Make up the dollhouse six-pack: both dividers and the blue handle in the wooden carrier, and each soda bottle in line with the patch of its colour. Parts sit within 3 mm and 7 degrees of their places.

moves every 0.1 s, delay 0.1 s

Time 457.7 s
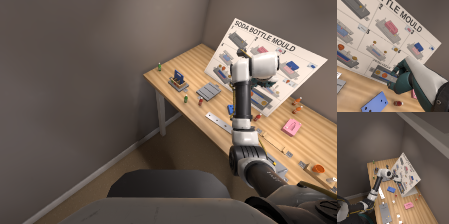C557 R599624364502600508584494553008t515530624i516564625m506543574r490540566l479539560e563618279

hold
hold
hold
hold
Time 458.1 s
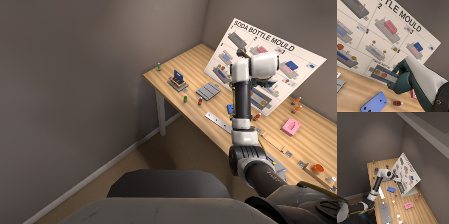C557 R599624364503600508584493553009t515530624i516564625m506543574r490540566l479539560e562618279

R507497488499503499500
R516496477499506498500
R530496467500503499500
R538498464501497501500
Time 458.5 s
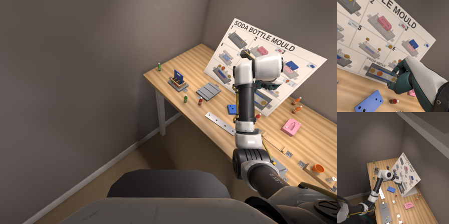C557 R605623356504600507587493550009t515530624i516564625m506543574r490540566l479539560e569620274

R540498464501494502500
R536498467501494502500
R532497473501494502500
R527498481501494501500
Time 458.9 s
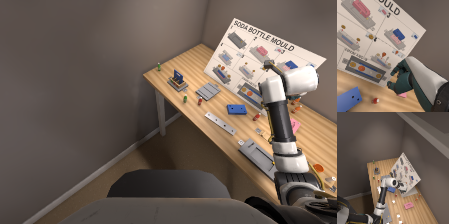C557 R619623344501600509582494556009t515530624i516564625m506543574r490540566l479539560e597612253

R524498487501495501500
R523499489502496501500
R528499495501496502500
R536500510501494502500
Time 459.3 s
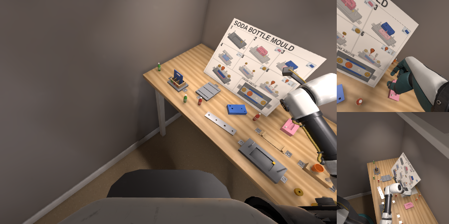C557 R630623340499599511579494561009t515530624i516564625m506543574r490540566l479539560e617591239

R545502521502492503500
R551506522504487504500
R551511514505484504500
R547515505505483504500
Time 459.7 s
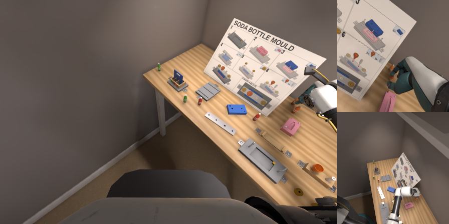C557 R646625346492599513570496571009t515530624i516564625m506543574r490540566l479539560e619587241

R536517499505486503500
R521515499
R507511500502497500500
R499506501
